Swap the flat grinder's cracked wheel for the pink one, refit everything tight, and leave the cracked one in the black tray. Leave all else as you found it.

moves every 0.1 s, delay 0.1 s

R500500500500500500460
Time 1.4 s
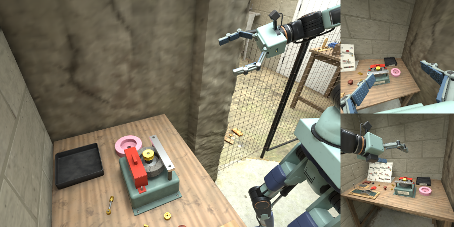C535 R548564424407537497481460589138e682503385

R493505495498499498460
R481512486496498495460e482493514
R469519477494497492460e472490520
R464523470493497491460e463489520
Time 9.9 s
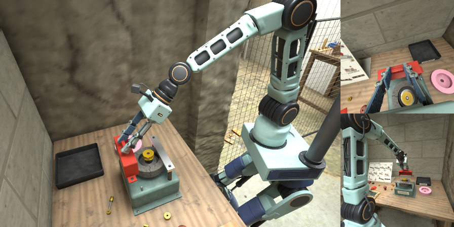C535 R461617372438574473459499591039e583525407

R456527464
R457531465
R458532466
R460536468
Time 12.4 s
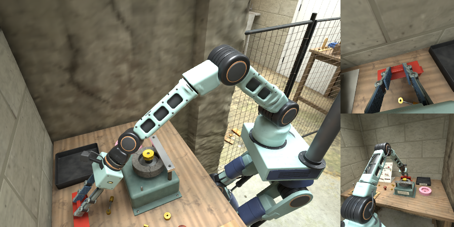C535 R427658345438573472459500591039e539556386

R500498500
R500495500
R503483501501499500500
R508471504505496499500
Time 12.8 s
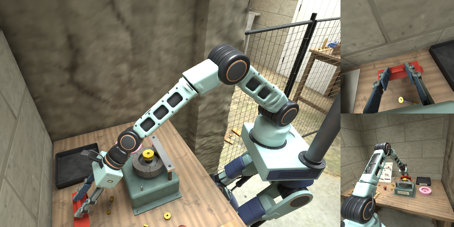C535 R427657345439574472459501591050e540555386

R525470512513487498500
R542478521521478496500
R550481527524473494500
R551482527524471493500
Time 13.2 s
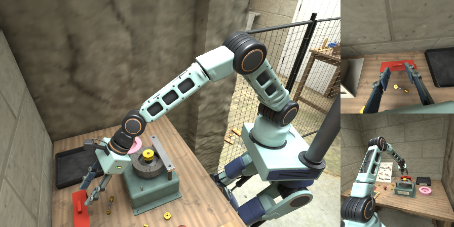C535 R437645350446580475443487581050e550546386

R552482527523469492500
R551482526521469491500
R551482526519468490500
R552482527518467489500
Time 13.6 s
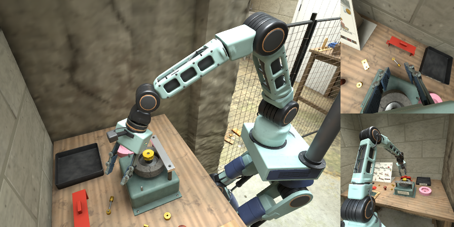C535 R459637361465592483413474541050e562535392

R551482527516467488500
R551483526514466487500
R550490526511466487500
R545500523509470487500
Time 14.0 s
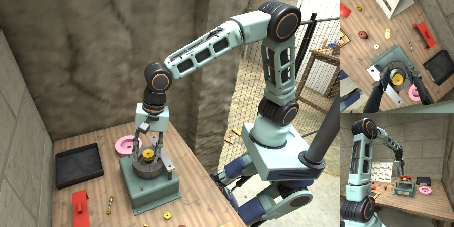C535 R482629373487599494402486488050e572529399

R528514513506481491500
R510525505
R502525500
R500517500500499499500
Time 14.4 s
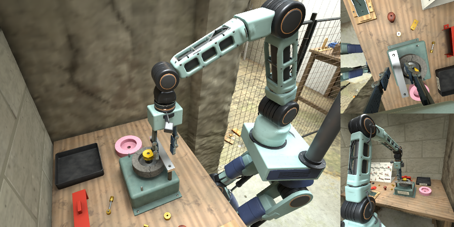C535 R495633379500600500409499460050e573528401

R501508500
R500503500
hold
hold
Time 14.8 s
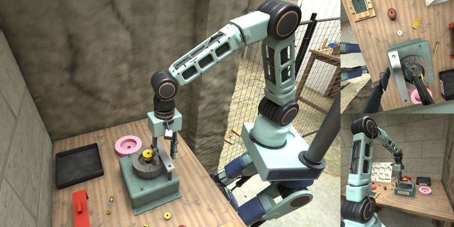C535 R495638379501600500409500459050e571529400

hold
R500499500500501500465
hold
hold
hold
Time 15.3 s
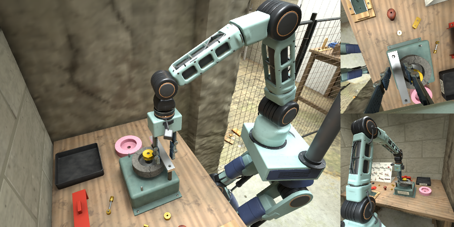C535 R495638379500600500409500460039e571529400

hold
hold
hold
hold
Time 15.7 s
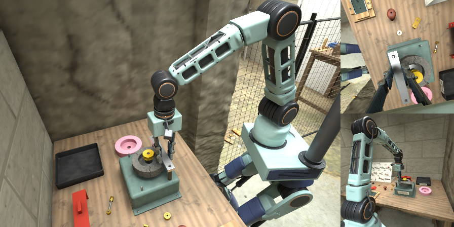C535 R495638379500600500409500460027e571529400

R500492500
R500478500
R506474505
R518484513
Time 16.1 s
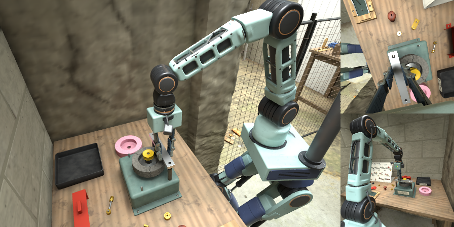C535 R495632379500600500409500460027e573529401

R528504519
R532525522
R532539522
R528544519
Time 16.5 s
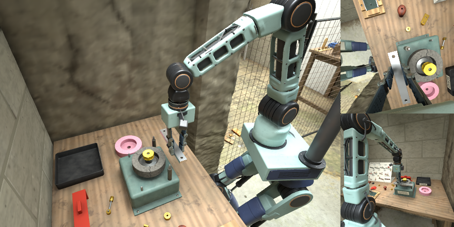C535 R507637387500600499409500460027e582525406

R524548516
R518551512
R513551509
R506546505
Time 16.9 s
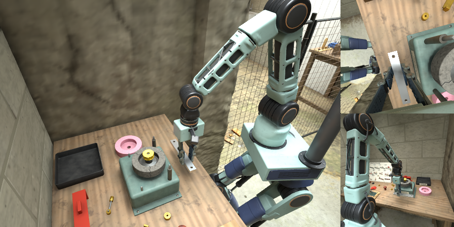C535 R517659393501600499409500459027e579526406

R503536502
R501524501
R500512500
hold
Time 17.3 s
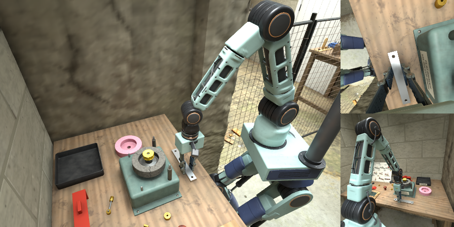C535 R518673394501600500409501459027e568530402

hold
R500503500500500501529
R500502500
R500501500
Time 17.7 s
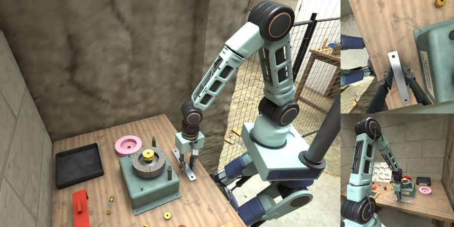C535 R518673394500600500409500459035e568530402

R501498500
R500482500
R499464500500502500500
R495451498500507500500
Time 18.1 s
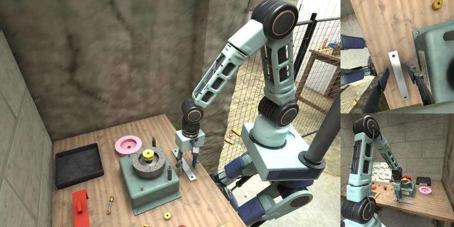C535 R518668394500600500408500460056e571529402

R490445496500514499500
R483447494500524499500
R478452493500532499500
R474462492500537499500
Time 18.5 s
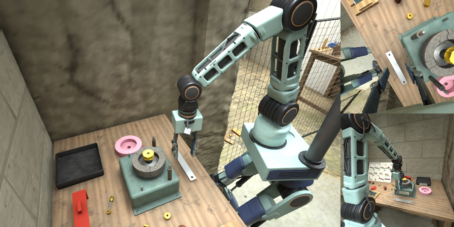C535 R512645393500600500401500486056e583525407

R474472491500538499500
R473479490500538499500
R473484490500538500500
R473489491500538500500
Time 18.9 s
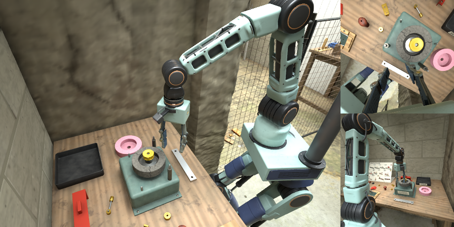C535 R501633389501600500409501541056e580526404

R474491491499538500500
R474494491499538500500
R475496491500536500500
R479498493500530500500
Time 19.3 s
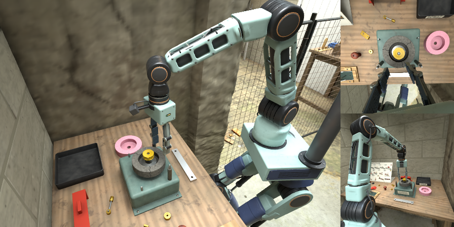C535 R488629385501600500452501588056e570530397

R484500495500522501500
R488500496500518501500e492507488
R488501496500518500500e494510474
R489509496500515500500e494514467
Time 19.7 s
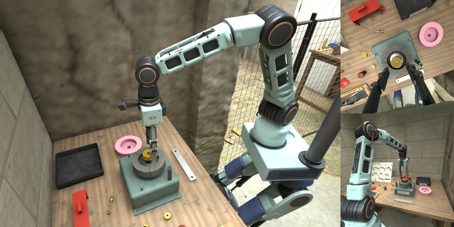C535 R483629383501600500477500597056e567533394

R491516496500512500500e494515468
R496518499e495511480
R498515500500502501500
R500509501
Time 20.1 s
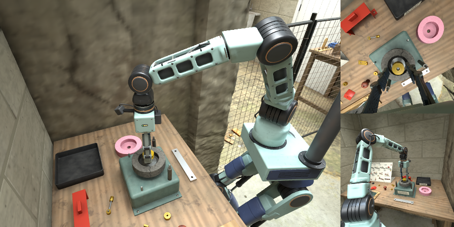C535 R480636382501600500491500600056e564538382

hold
hold
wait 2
R500500501
R501500503e500501496
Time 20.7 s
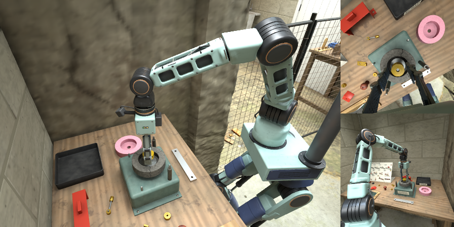C535 R480637382500600500492500600056e564539381

hold
hold
hold
R500500500500500500472
hold
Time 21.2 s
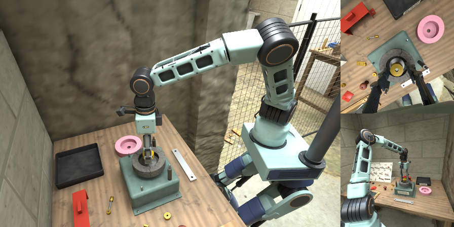C535 R480637383500600500492500600056e564539380

hold
hold
hold
hold
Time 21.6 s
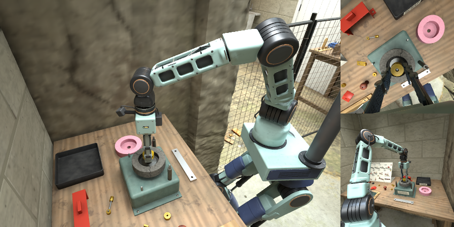C535 R480637383500600500492500600039e564539380

R500500501500496500500
R500500501500476500500
R500500501501454500500
R500500501501443501500
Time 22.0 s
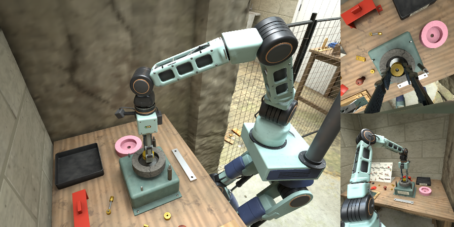C535 R480637383500600499469501595039e563539381

R500500501501440501500
R500500501501441501500
R501500500501443501500
R501500500500442502500
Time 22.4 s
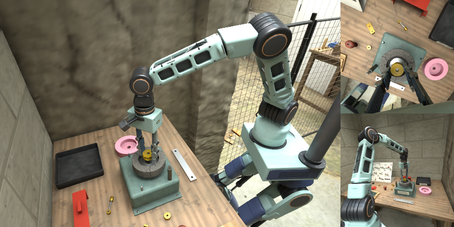C535 R480637383501600499407501537039e562537387

R501500500500441502500
R501500500500441502500
R501500500500441502500
R501500500500442502500
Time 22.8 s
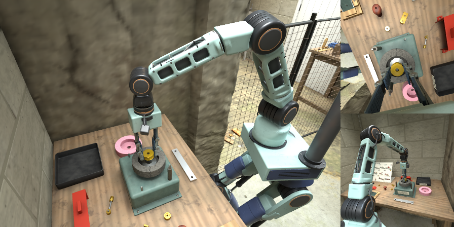C535 R480637383502600500412502452039e561536393

R502500500500443502500
R502500500499442502500
R502499501499441502500
R502499501499443501500
